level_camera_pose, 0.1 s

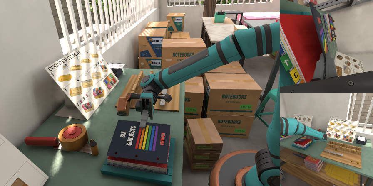R -13 449 522, -20 25 -95, -5 -97 -24, 1. Base. Camera 1369, -3 51 86, 100 5 0
R497612380480525405495403476001 B500500500

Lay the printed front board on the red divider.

R497613380479524405495403477000
